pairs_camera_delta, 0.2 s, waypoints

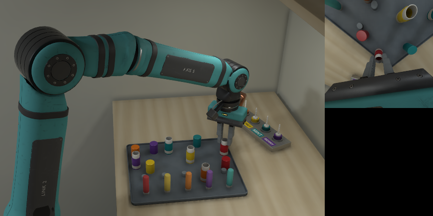R 197 100 1335, 0 86 50, -89 -23 39, 21. Camera 823, 0 -86 -51

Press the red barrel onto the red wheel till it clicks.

position x=+3 y=-29 z=-3 rotation rx=+0.1 ry=-0.4 rz=-0.3 grip=-5
